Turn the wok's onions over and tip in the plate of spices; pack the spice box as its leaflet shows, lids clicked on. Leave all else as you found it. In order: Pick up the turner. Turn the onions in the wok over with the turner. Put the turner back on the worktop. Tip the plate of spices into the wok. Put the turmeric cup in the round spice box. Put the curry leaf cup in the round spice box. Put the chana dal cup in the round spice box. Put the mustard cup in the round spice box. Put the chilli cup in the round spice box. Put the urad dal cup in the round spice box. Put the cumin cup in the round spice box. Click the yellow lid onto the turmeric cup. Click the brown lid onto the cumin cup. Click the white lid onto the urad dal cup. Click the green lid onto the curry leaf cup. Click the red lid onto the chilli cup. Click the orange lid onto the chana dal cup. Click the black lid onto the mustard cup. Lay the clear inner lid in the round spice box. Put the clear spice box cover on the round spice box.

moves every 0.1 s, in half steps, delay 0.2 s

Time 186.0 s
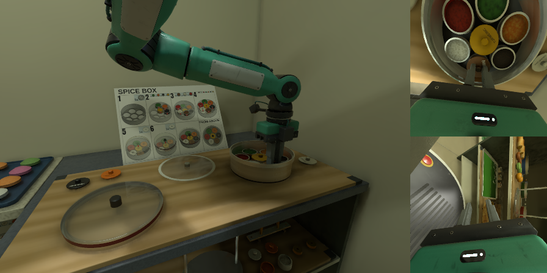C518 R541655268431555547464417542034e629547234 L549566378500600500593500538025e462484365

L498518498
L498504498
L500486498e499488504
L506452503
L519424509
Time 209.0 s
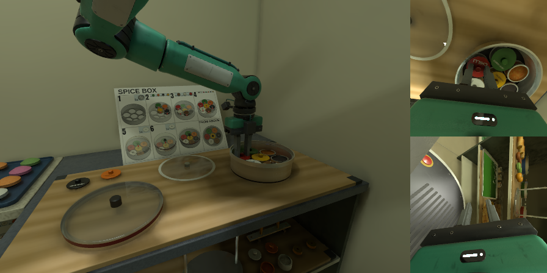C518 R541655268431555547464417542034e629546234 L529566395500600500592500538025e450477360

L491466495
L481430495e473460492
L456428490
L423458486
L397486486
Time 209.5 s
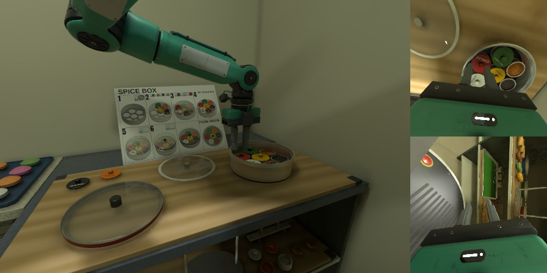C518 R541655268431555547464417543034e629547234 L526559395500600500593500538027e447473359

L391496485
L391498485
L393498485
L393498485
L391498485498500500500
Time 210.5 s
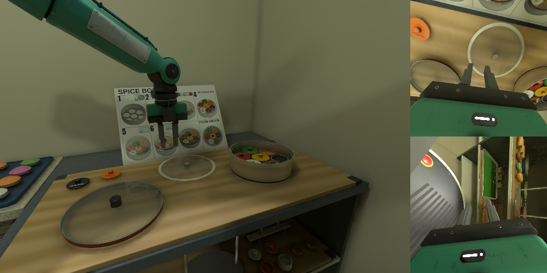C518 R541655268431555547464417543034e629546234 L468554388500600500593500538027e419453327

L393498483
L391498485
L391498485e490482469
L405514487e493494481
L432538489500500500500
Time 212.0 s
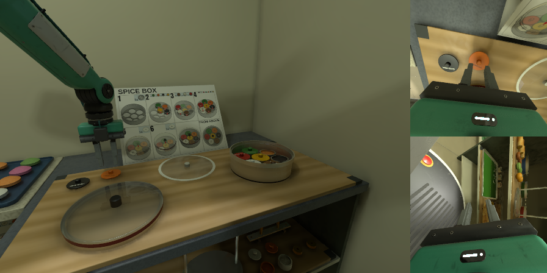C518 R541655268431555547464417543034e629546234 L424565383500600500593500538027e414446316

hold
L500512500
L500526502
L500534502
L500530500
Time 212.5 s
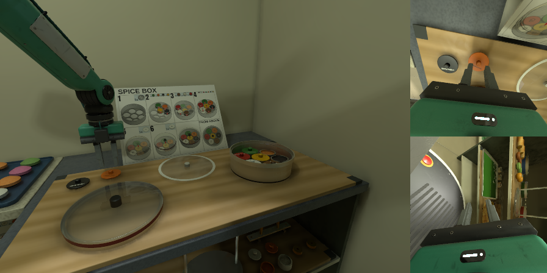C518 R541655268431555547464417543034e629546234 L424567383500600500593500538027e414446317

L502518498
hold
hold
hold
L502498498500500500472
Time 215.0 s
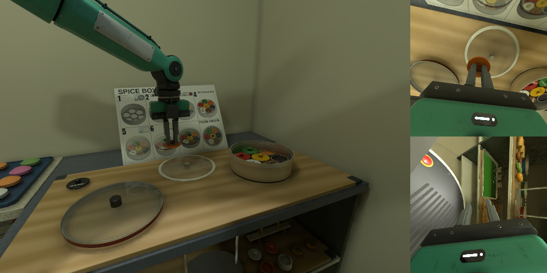C518 R541655268431555547464417543034e629546234 L475552392500600500593500538012e420454329

L607496515e547532564
L607498513
L607496515
L607496515
L607496515
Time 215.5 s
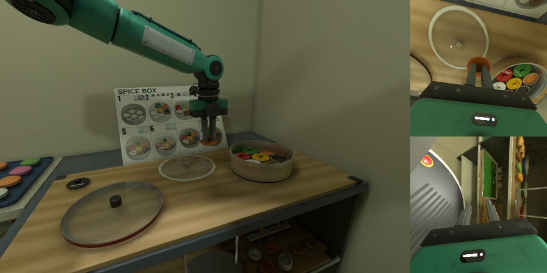C518 R541655268431555547464417543034e629547234 L504552397501600500593500538012e432463346

L609496515502500502500
L607498513
L607500513e582524553
L603504516e584520549
L597508515
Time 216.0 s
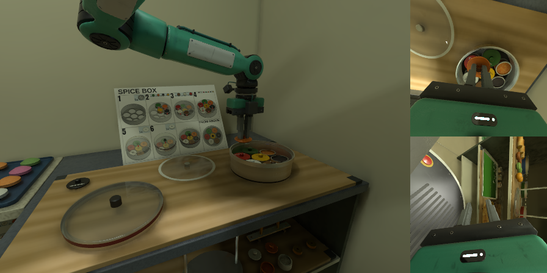C518 R541655268431555547464417543034e629547234 L533552401500600500592500538012e451472362

L574508508
L547504504
L522502501
hold
hold
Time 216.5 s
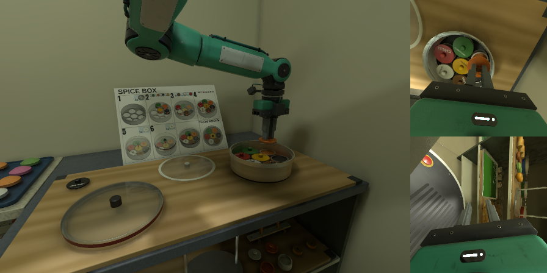C518 R541655268431555547464417543034e629546234 L553554405500600500592500538012e469477371

hold
hold
hold
hold
hold
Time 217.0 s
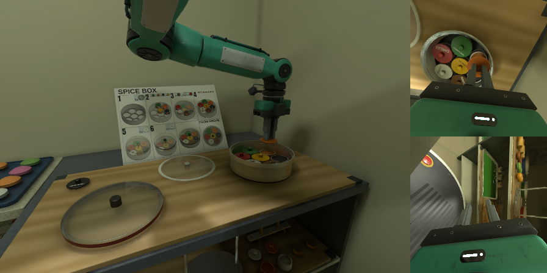C518 R541655268431555547464417543034e629546234 L553555405500600500593500538012e470478371

L500512498
L500526498
L502540498
L502544500
L502538498
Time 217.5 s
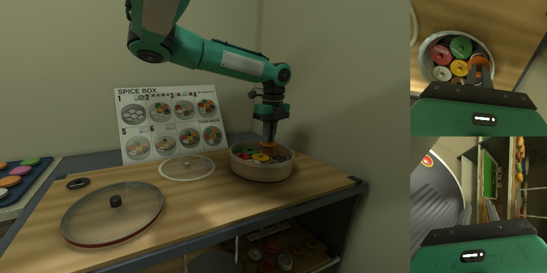C518 R541655268431555547464417543034e629547234 L553558405500600500592500538012e470479371

L502528498
L502520498
L500520498e506504501
L500522498
hold
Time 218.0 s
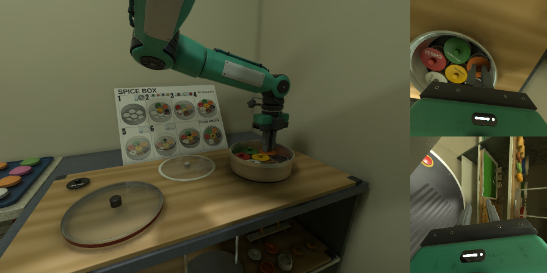C518 R541655268431555547464417542034e629546234 L553566405500600500592500538012e472483370

hold
hold
L500522498500500500515
hold
hold
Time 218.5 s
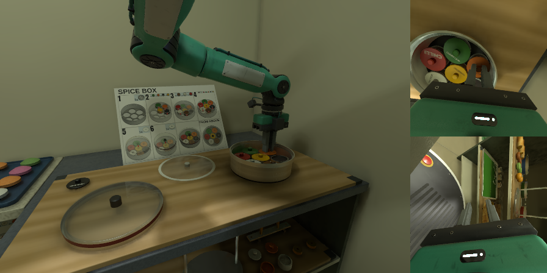C518 R541655268431555547464417542034e629546234 L553566405500600500592500538013e472482371

hold
L498512498
L498494498
L491466495
L481430493
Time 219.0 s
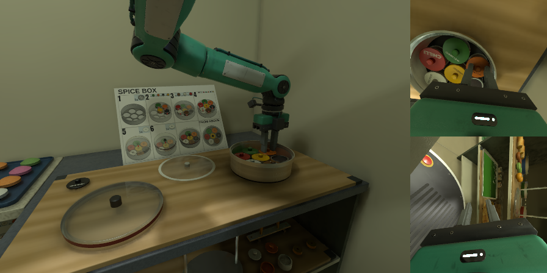C518 R541655268431555547464417543034e629547234 L553566405500600500592500538026e472482371

L455426484
L422454477
L397484474e414466460
L391498473
L391500473498500500500
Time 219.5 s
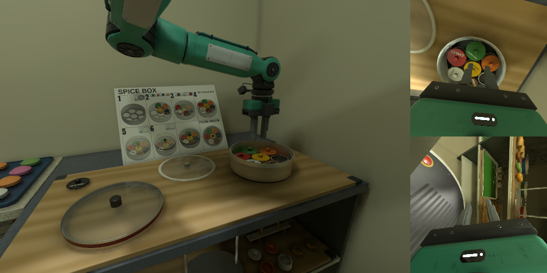C518 R541655268431555547464417543034e629547234 L540553402500600501592500538027e461476367

L393498471
L393498471
L393498471
L391500473
L391500473
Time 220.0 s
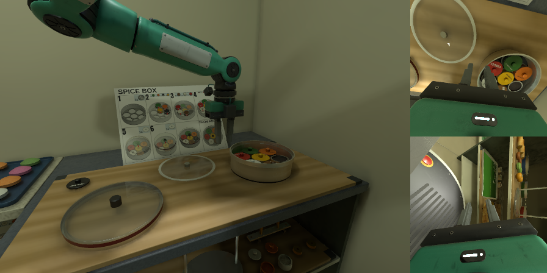C518 R541655268431555547464417543034e629546234 L511553395500600500592500538027e438468352

L391500471
L393498471
L393498471
L393498473
L391500473498500500500
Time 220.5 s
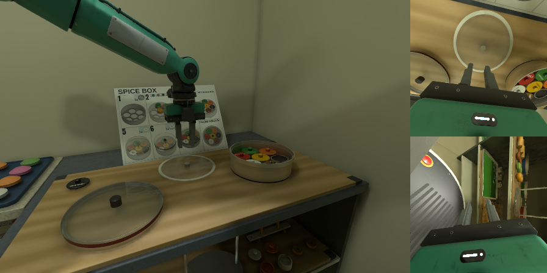C518 R541655268431555547464417543034e629546234 L481553388500600500593500538027e422457333

L391498473
L393498471
L393498473
L391498471500500500500e485468450
L391498471e487478451
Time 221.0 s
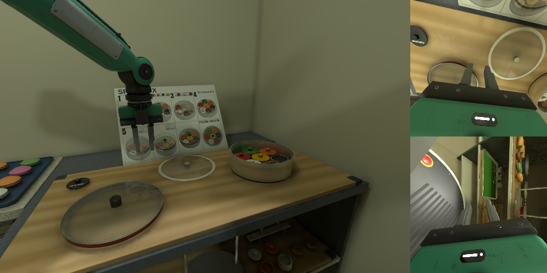C518 R541655268431555547464417543034e629546234 L451553380500600500593500538027e414445317

L393504473e493478465
L395512472500500500500e497480480
L399526474e499492492
L408542479500500500500e501506506
L427546480e502514516
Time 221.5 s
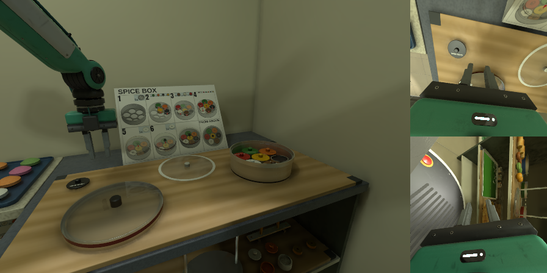C518 R541655268431555547464417543034e629547234 L422555373500600500593500538027e412438306

L449536485e502514514
L473518492
L491504495
hold
hold
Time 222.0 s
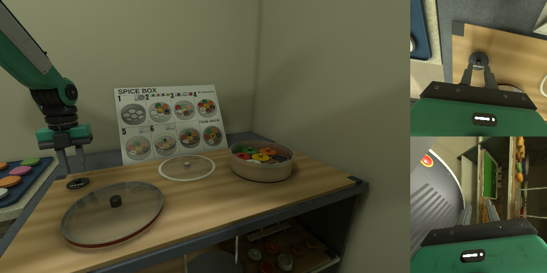C518 R541655268431555547464417543034e629547234 L407565370500600500593500538027e412440308

hold
hold
hold
L502498498
hold
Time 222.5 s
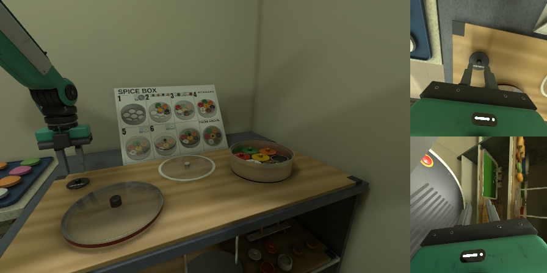C518 R541655268431555547464417543034e629547234 L407565370500600500593500538027e412440308

hold
L502514500
L500528502
L502534502
L500530500
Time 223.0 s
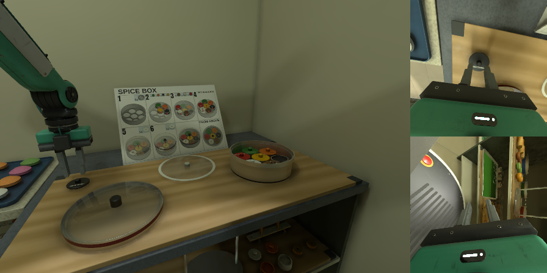C518 R541655268431555547464417543034e629547234 L407567370500600500593500538027e412441309

L502518498
L502504498
hold
hold
L502498498500500500472
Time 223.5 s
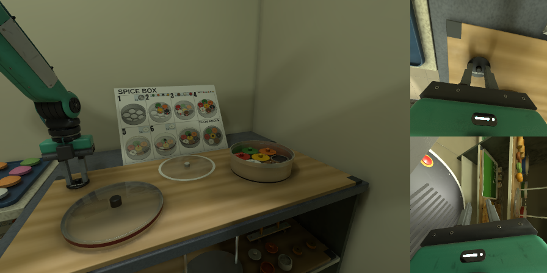C518 R541655268431555547464417543034e629547234 L406573370500600500593500538027e413444314

hold
hold
hold
L500496500
L500482500
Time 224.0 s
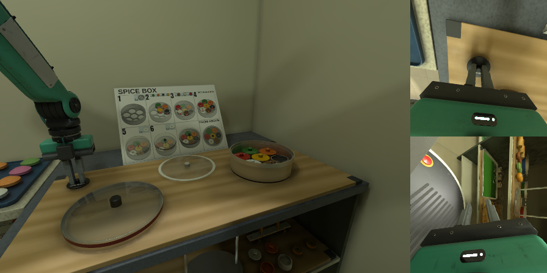C518 R541655268431555547464417543034e629547234 L407572370500600500593500538012e413444314

L502464500
L504434497
L514412498
L543420502
L574444508
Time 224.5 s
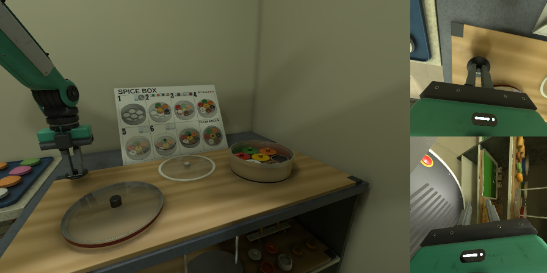C518 R541655268431555547464417543034e629547234 L407563371500600500593500538012e412441309

L594472511
L605490514500500500500e502512514
L609496513e503520522
L609496513e504524528
L607496511
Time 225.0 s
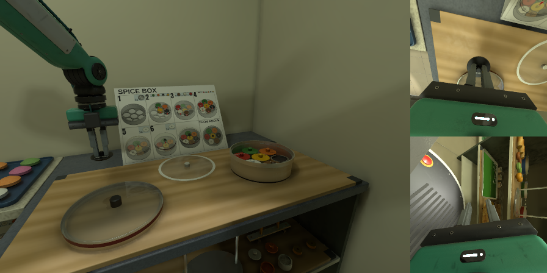C518 R541655268431555547464417543034e629547234 L429553373500600500593500538012e412437305

L609498511
L609498511
L607498513502500500500
L607498511
L609496511
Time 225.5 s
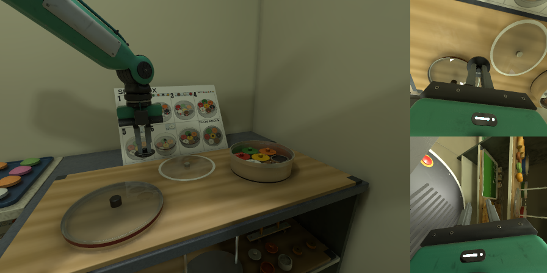C518 R541655268431555547464417543034e629547234 L458553377500600499593500538012e414444314

L607496511
L607498513
L607498511e537542565
L609496511e544540569
L607496511e550542568
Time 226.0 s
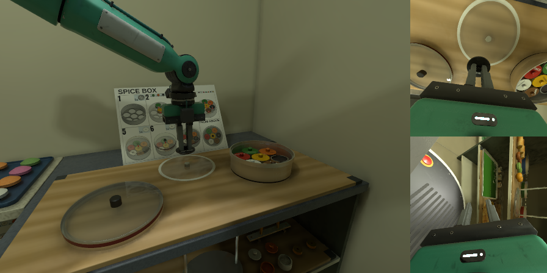C518 R541655268431555547464417543034e629547234 L487553381500600500592500538012e420455330

L607498511e556540569
L607498511502500500500
L609496511
L609496511
L607496513
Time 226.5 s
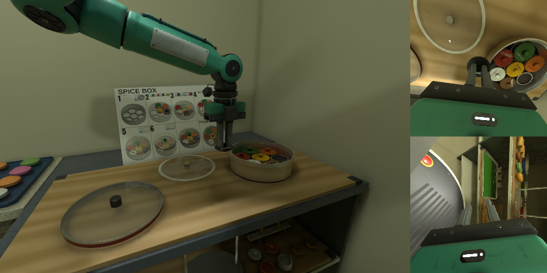C518 R541655268431555547464417543034e629546234 L516553385500600500593500538012e434466348

L607498511
L607502511
L604506510e590526550
L596508509
L574506506502500500500
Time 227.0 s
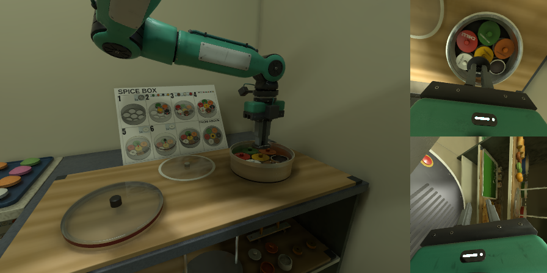C518 R541655268431555547464417543034e629546234 L545553389500600499592500538012e456477364

L547504504
L522500501
hold
hold
hold
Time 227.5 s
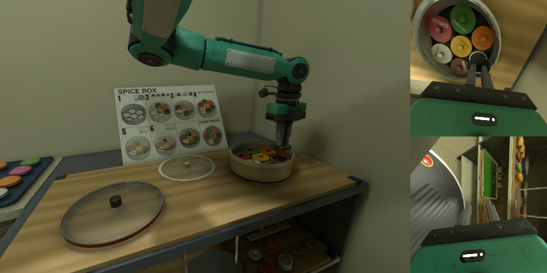C518 R541655268431555547464417543034e629547234 L559555390500600500592500538012e471481371

hold
hold
hold
hold
L499512496
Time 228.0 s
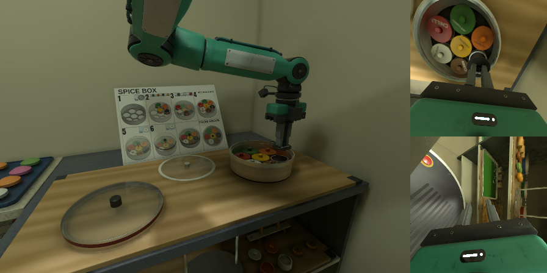C518 R541655268431555547464417543034e629547234 L559555390500600500593500538012e470481371

L499528496
L502540498
L502542500
L500536498
L502526498
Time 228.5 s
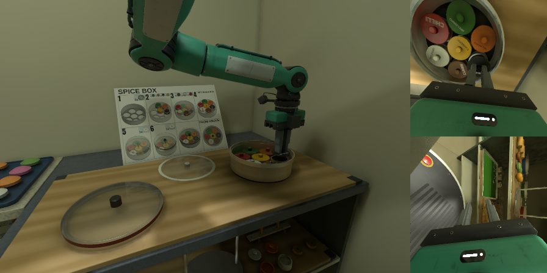C518 R541655268431555547464417543034e629547234 L558562390500600500593500538012e471483370

L502522498
L501526496
L503528495
hold
hold
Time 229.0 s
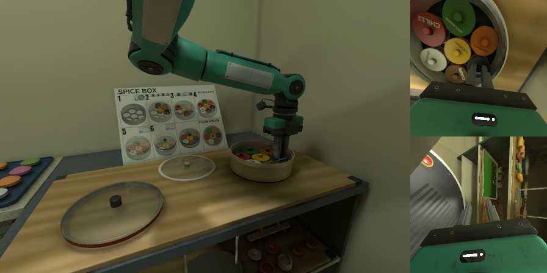C518 R541655268431555547463417542034e629546234 L558565391501600500592499538012e472486369

L503514495e506500503
L503500495
L503472495
L503446495
L501442496
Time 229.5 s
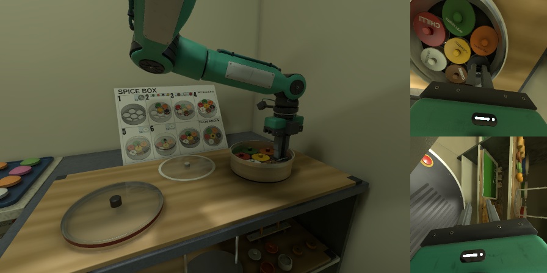C518 R541655268431555547464417543034e629547234 L558565391500600500592500538012e472485370

L499460494
L499480496
hold
hold
hold
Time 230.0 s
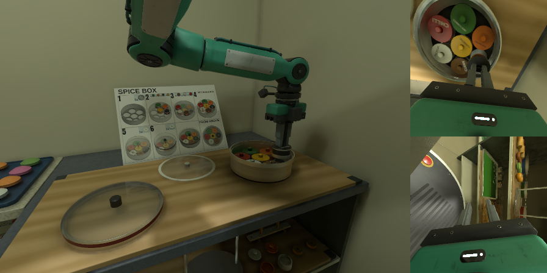C518 R541655268431555547464417543034e629546234 L558555390500600500593500538012e470481370

hold
hold
hold
hold
L500510500
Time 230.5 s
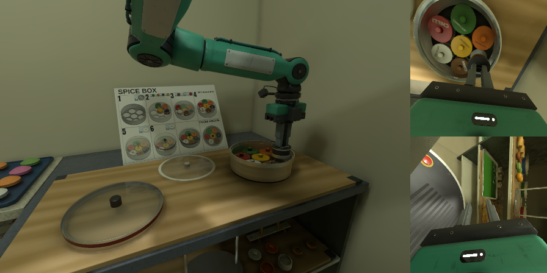C518 R541655268431555547464417543034e629546234 L558555390500600500593500538012e470481370

L500524500
L502538498
L502544498e512514498
L501538496
L502524498
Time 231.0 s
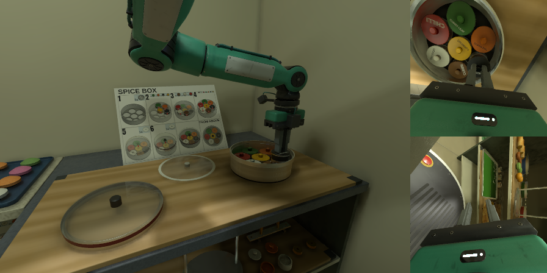C518 R541655268431555547464417543034e629546234 L558560391500600500592500538012e471483370

L501520496
L501524496
L501526496
hold
hold
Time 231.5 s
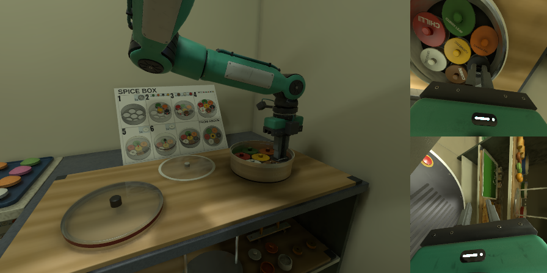C518 R541655268431555547463417542034e628546235 L558565391501600500592499538012e472485369

L501514496
L501498496
L501472496
L501446496
L501442496
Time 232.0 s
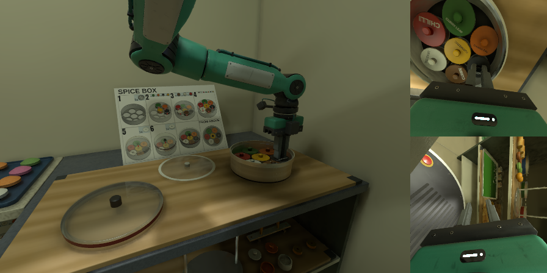C518 R541655268431555547464417543034e628546234 L558565391500600500592500538012e472485369

L499460496
L499480496
hold
hold
hold
